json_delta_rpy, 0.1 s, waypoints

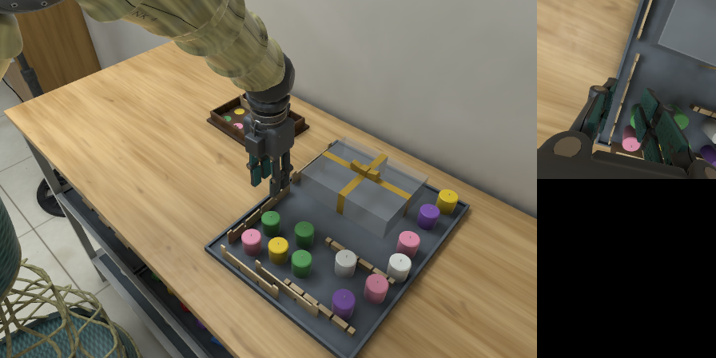R 649 -276 92, -1 1 -100, 25 -97 -1, 36. Base. Camera 307 -779 675, 40 60 -69, 81 -58 -3

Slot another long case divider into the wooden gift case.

{"arm": {"position": {"x": -1.7, "y": -1.1, "z": -11.3}, "rotation": {"roll": -0.2, "pitch": 0.1, "yaw": -0.2}}, "base": {"forward": 0.5, "left": 0.0, "turn_left": 0.0}}
